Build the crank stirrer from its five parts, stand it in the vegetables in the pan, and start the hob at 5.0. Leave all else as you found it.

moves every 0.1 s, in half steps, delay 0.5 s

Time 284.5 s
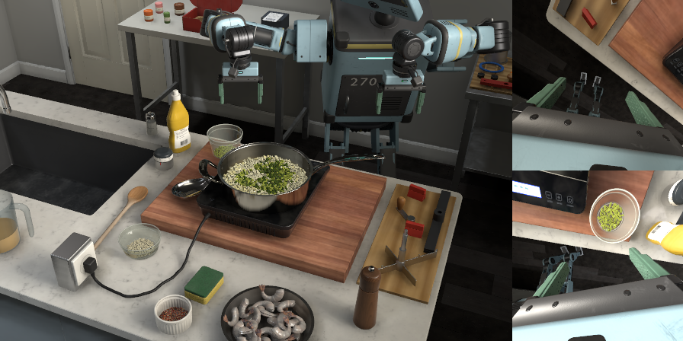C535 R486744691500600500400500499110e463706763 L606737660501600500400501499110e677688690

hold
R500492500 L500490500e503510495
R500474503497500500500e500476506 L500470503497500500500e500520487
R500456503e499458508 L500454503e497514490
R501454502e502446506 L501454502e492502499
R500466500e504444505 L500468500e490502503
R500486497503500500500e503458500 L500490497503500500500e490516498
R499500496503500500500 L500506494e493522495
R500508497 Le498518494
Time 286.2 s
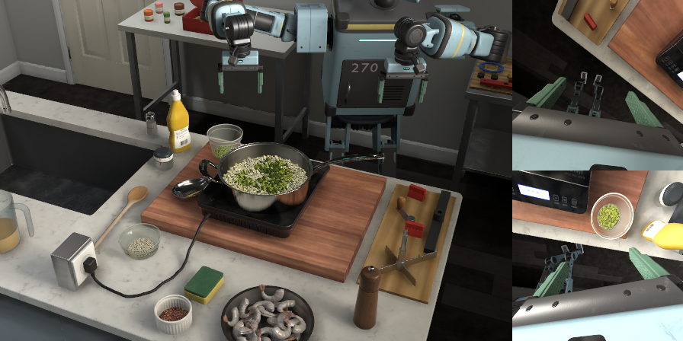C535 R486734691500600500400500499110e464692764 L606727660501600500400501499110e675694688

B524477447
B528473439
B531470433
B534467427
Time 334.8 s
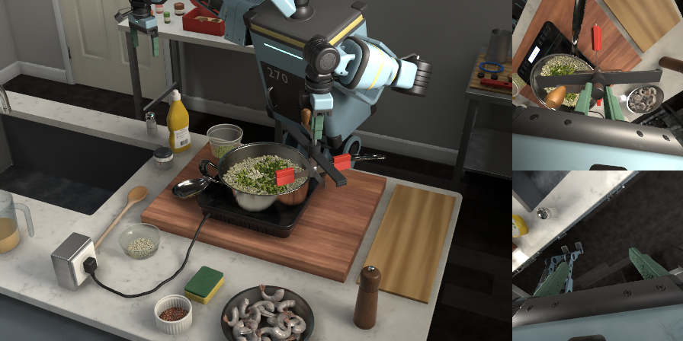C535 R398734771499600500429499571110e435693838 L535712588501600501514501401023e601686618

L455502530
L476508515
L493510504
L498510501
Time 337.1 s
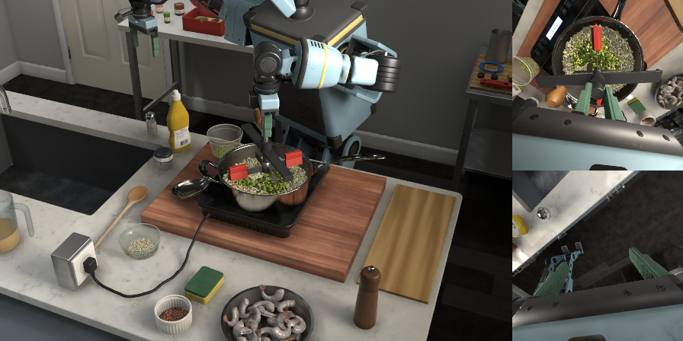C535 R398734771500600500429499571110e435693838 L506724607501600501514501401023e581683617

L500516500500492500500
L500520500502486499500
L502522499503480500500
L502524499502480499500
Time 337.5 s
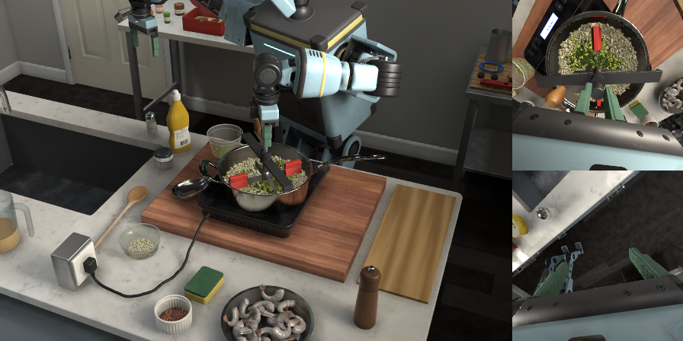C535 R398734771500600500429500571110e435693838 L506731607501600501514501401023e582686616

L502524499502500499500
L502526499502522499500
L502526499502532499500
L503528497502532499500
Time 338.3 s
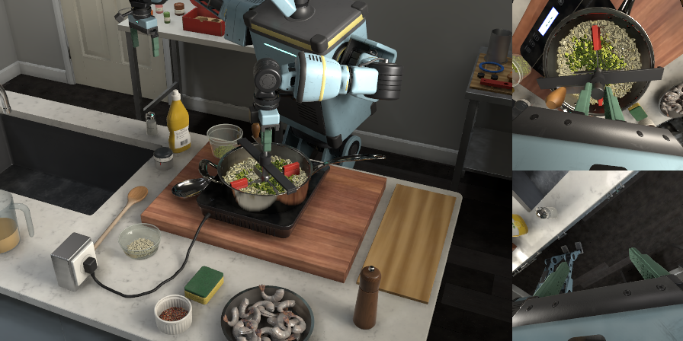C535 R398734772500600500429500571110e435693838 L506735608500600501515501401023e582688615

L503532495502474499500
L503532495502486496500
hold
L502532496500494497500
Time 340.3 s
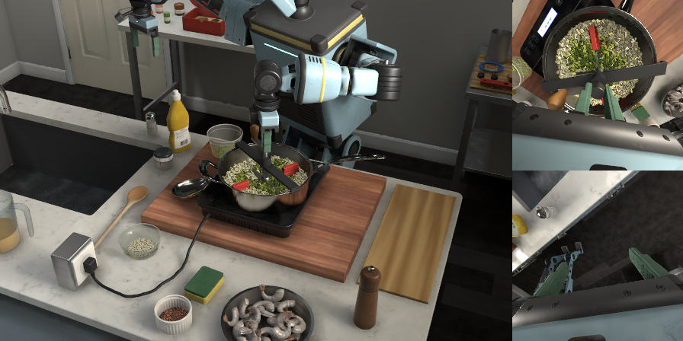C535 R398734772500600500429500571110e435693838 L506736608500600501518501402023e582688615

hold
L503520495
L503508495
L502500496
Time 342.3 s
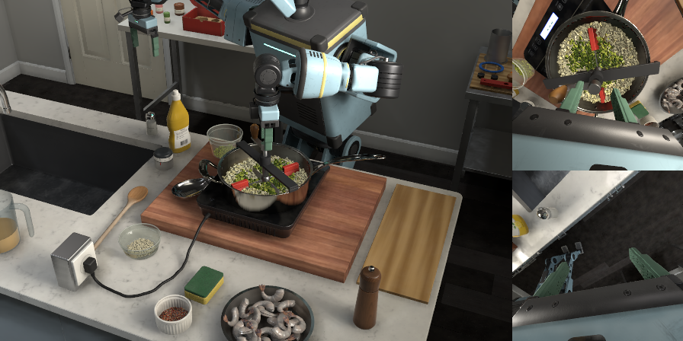C535 R398734771499600500429499571110e435693838 L506730607501600501514501401051e582686616

hold
hold
hold
hold
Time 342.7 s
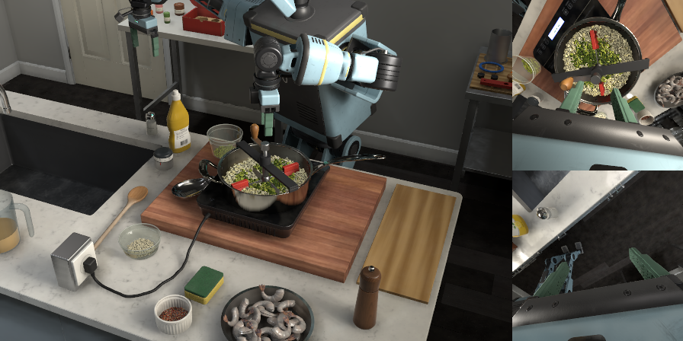C535 R398734771499600500429499571110e435693838 L506719607501600502514501401051e581682618

hold
L497502500
hold
hold
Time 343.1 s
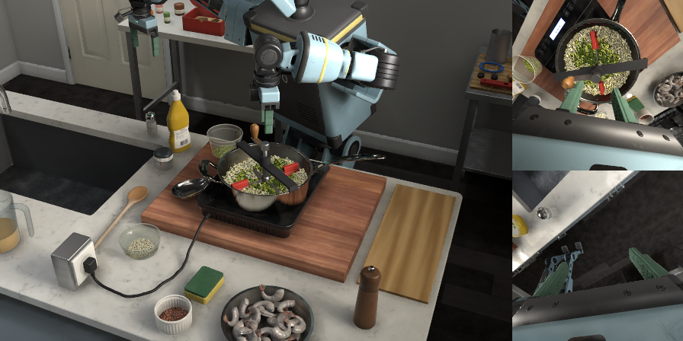C535 R398734771500600500429499571110e435693838 L506718607501600502514501401051e580681618

hold
hold
hold
hold
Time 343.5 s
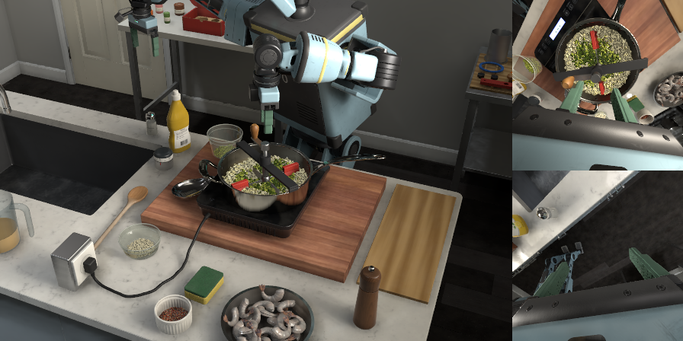C535 R398734771499600500429499571110e435693838 L506718607501600502514501401051e580681618

hold
hold
L503500503500502500500
L506500510499506498494
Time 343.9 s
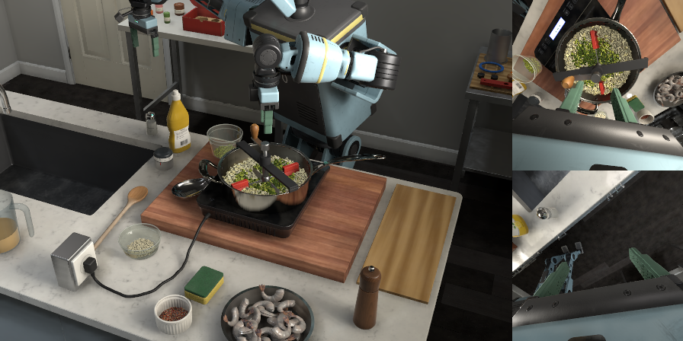C535 R398734771500600500429499571110e435693838 L506718607501600502514501401051e580681618

L513500525496514498500
L519502541495520497493
L525502558495528497500
L525504568492536496494
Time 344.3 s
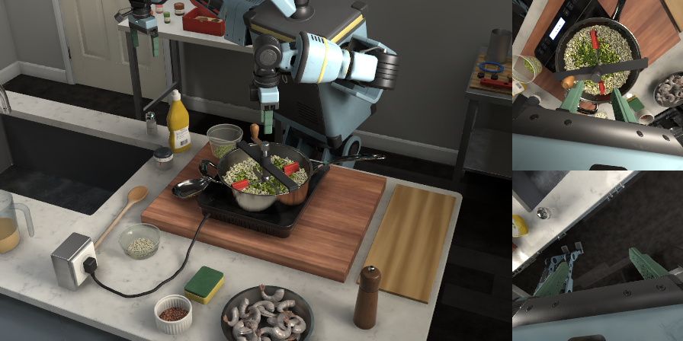C535 R398734771500600500429500571110e435693838 L506718607501600502514501401051e580681618

L521516571491538495500e517492504
L512530571492538496493
L504548570492538496500
L498560569490538498493
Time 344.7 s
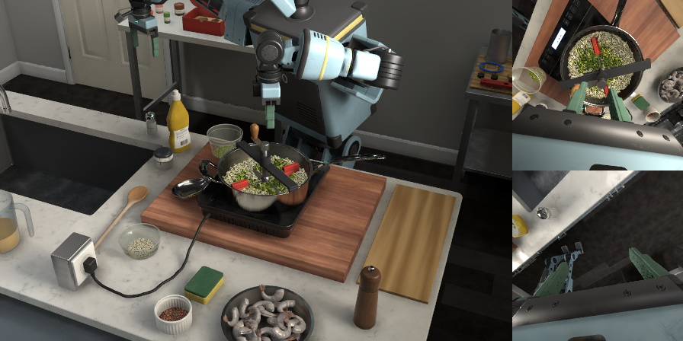C535 R398734771500600500429500571110e435693838 L509718614502600498502498400038e582681618

L491570567492538499500
L484574568492538499493
L477574566490538501500e448506500
L470574567491538502496e437502503
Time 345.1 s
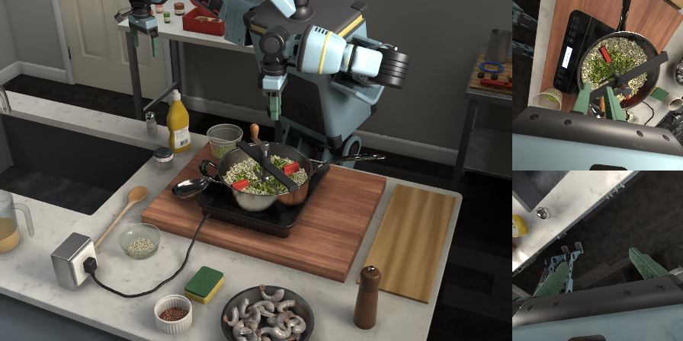C535 R398734771500600500429500571110e435693838 L513723629503599490473492404025e586680619

L464572566491536502500
L461572562491536502495
L461570553493532504500
L464570544495526504500
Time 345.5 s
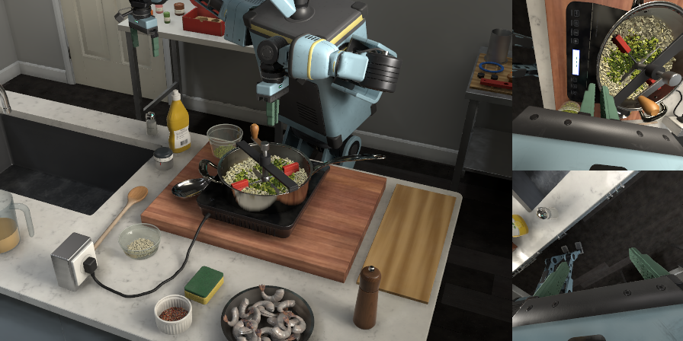C535 R398734771500600500429499571110e435693838 L510738644500598482447485416011e580682618

L476562528497516503500
L489550512498508501500
L495530504
L498514501
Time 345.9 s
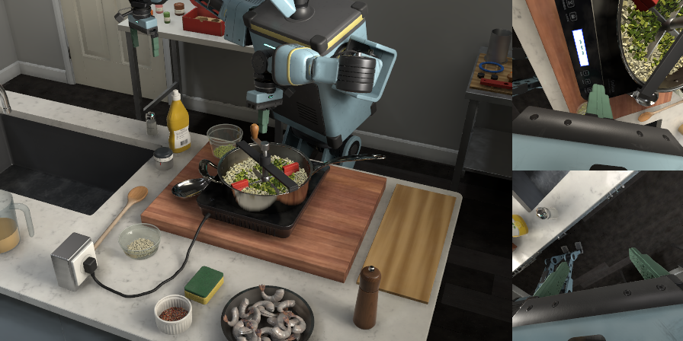C535 R398734771500600500429499571110e435693838 L503754658493597476427479435000e564684619

L500504500
hold
hold
hold
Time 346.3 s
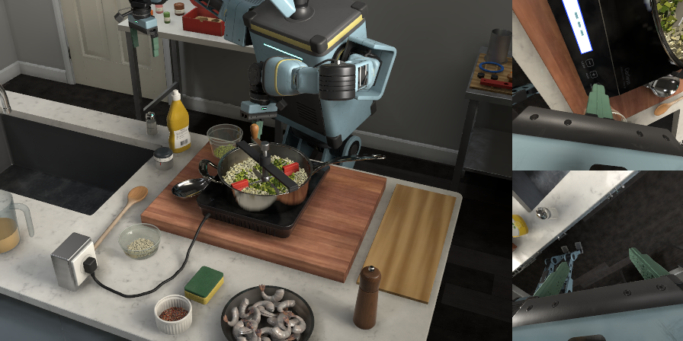C535 R398734771500600500429499571110e435693838 L498766663489596475421477444000e553690620

L500502500
hold
L500500500
Le500494503
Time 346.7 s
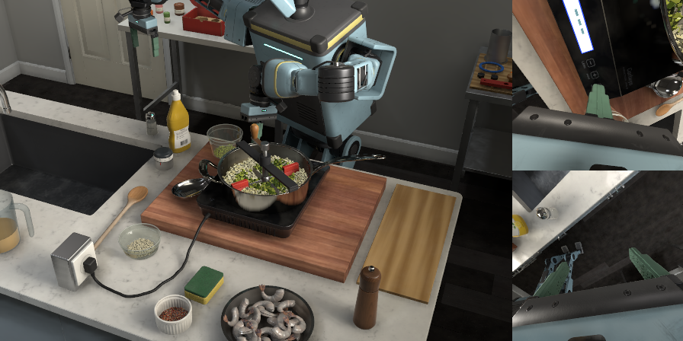C535 R398734771500600500429499571110e435693838 L498767663489596475421477444000e552691620

hold
hold
hold
hold
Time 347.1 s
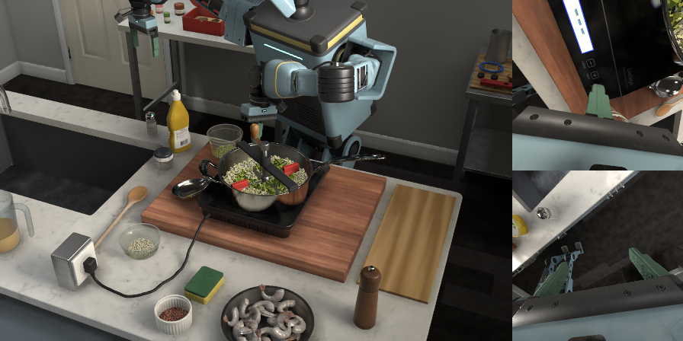C535 R398734771500600500429500571110e435693838 L498767663489596475421477444000e552692620

hold
hold
hold
hold
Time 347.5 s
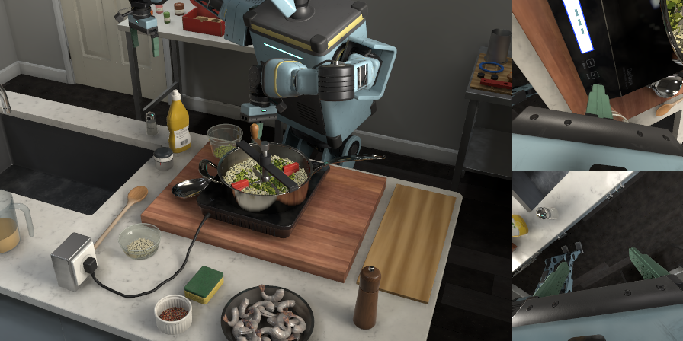C535 R398734771500600500429500571110e435693838 L498767663489596475421477444000e552691620

hold
hold
hold
L499502498
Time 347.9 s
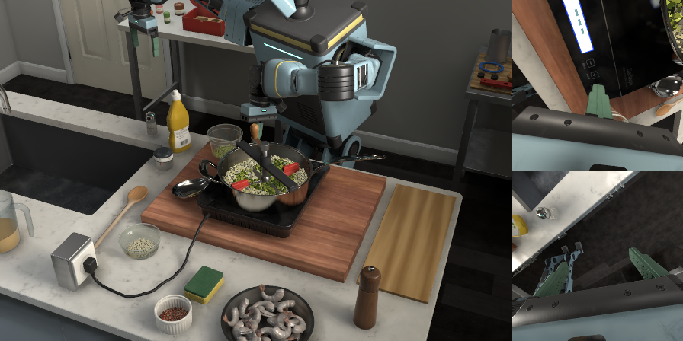C535 R398734771500600500429500571110e435693838 L498767663489596475421477444000e552691620

L495504497
L495506497500502500500
L496508498
L499510498
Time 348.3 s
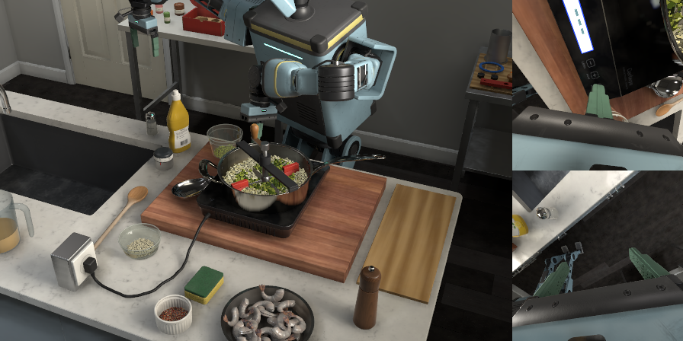C535 R398734771500600500429499571110e435693838 L498767663489596475421477444000e552691620

L500512497
L499512496
L497510497
L497510497
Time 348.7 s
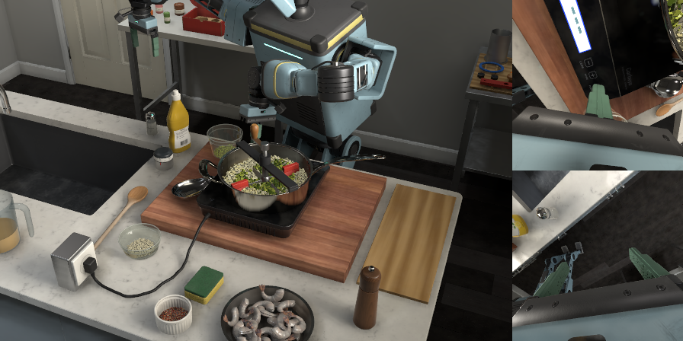C535 R398734771500600500429499571110e435693838 L497768662489596475420477444000e552691620

L500512497
L500500500
hold
hold
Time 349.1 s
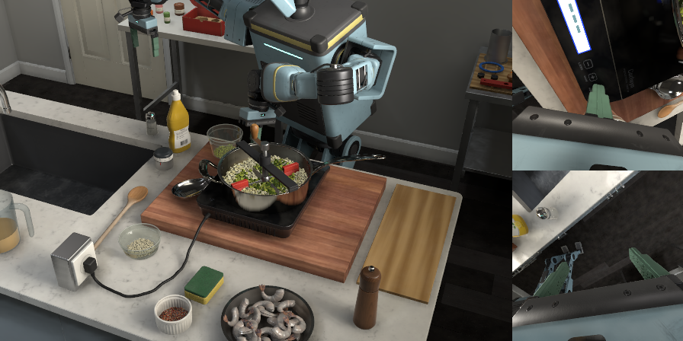C535 R398734771500600500429499571110e435693838 L497770662489596476420477444000e552693620

hold
hold
hold
L504484505
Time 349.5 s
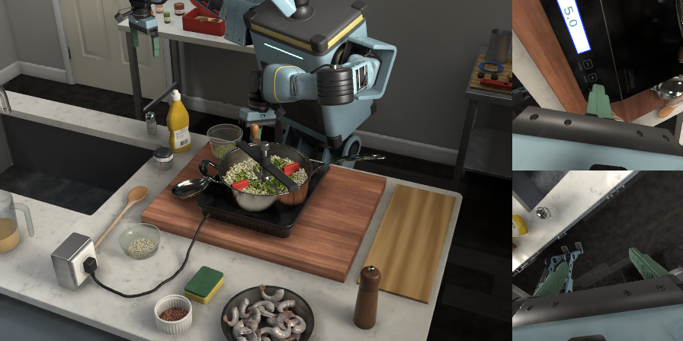C535 R398734771500600500429499571110e435693838 L497771662489596475420477444000e552694620

L505468509
L504472507
hold
hold
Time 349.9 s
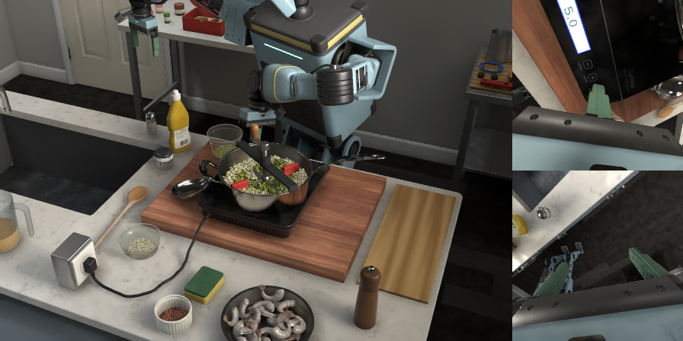C535 R398734771500600500429500571110e435693838 L497771662489596475420477444000e552694620

hold
hold
hold
L499500498
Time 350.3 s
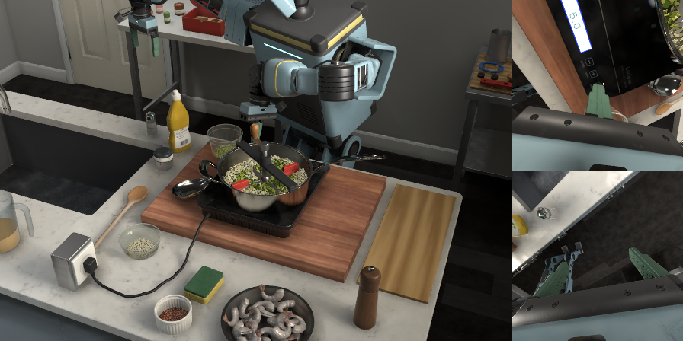C535 R398734771500600500429500571110e435693838 L498766663489596475420477444000e552691620

hold
hold
hold
hold
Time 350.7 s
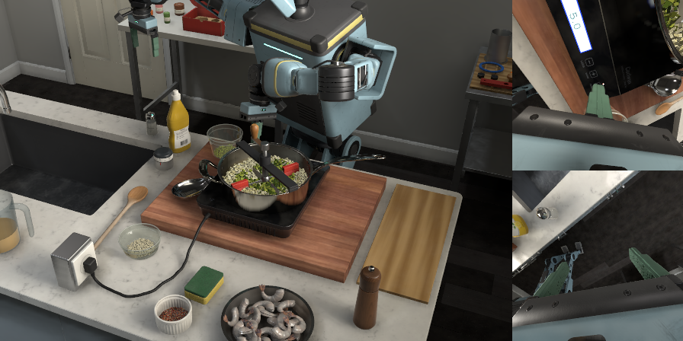C535 R398734771500600500429499571110e435693838 L498766663489596475420477444000e552691620

hold
L498498501
hold
L500500500
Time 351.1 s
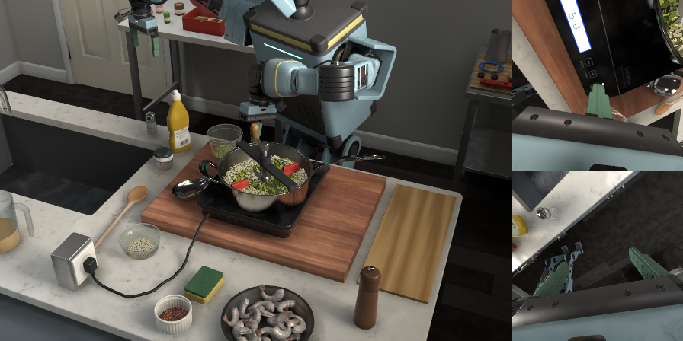C535 R398734771500600500429499571110e435693838 L498766663489596475420477444000e553691620

hold
hold
hold
hold
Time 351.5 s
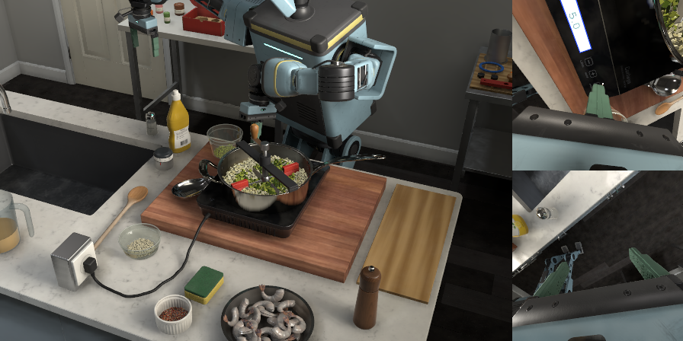C535 R398734771500600500429499571110e435693838 L497766663489596476420477444000e552691620

hold
hold
L500496500
L501486502500500500515
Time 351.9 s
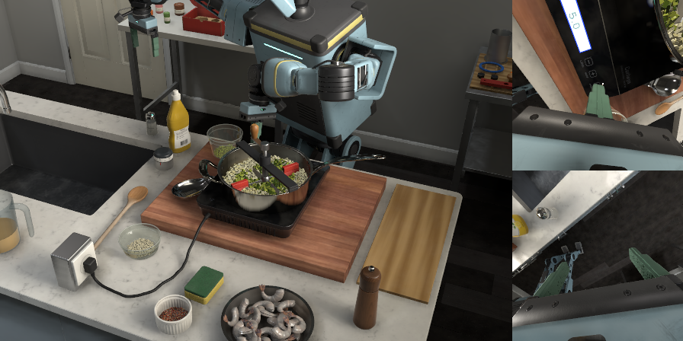C535 R398734771500600500429499571110e435693838 L497766663489596475420477444000e552691620

L504468507
L506448513500500500540
L508428522500500500540
L512420527500500500540e510448521
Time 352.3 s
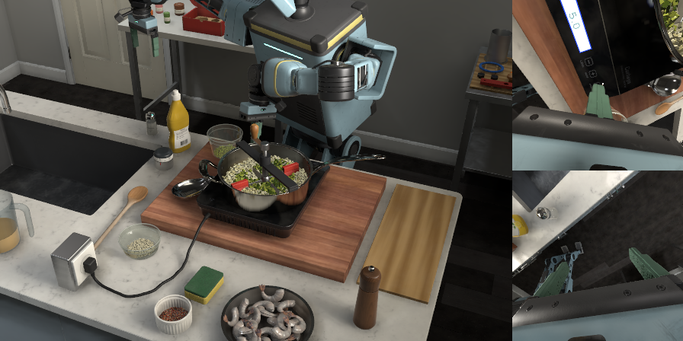C535 R398734771500600500429499571110e435693838 L498766663489596476420477444000e552691620

L513426528500500500540
L512438524500500500540
L507460518502500499540
L504482507502500499529
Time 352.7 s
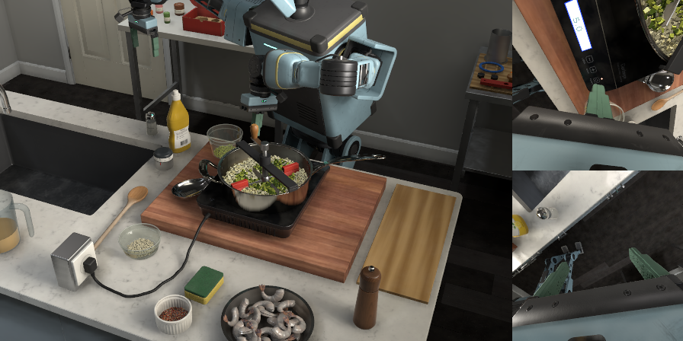C535 R398734771500600500429500571110e435693838 L498757665489596476420477444000e554687621

L501494502
L500498500
hold
hold
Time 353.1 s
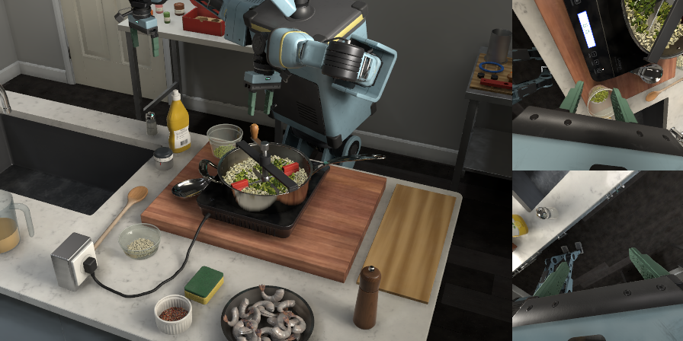C535 R398734771500600500429499571110e435693838 L501742670489596475420476444058e556678625

hold
hold
hold
hold
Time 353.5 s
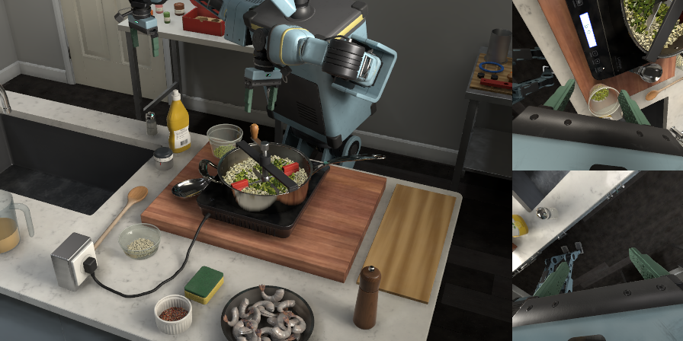C535 R398734771500600500429499571110e435693838 L501741671489596476420477444080e556677625

hold
hold
hold
hold
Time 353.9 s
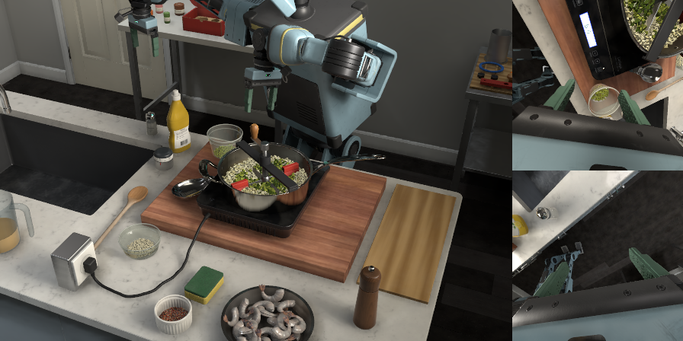C535 R398734771500600500429499571110e435693838 L501741671489596476420477444080e556677625

hold
hold
hold
hold
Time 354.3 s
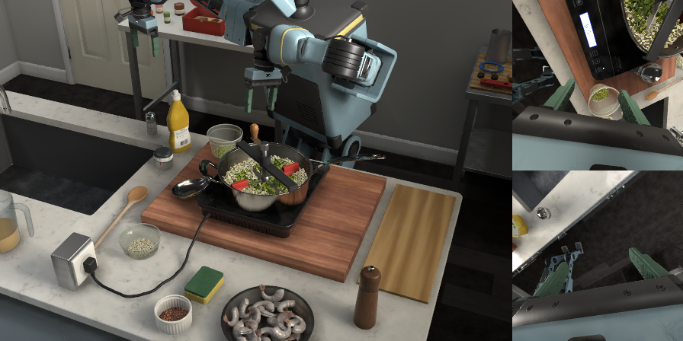C535 R398734771500600500429499571110e435693838 L501741671489596476420477444080e556677625

done
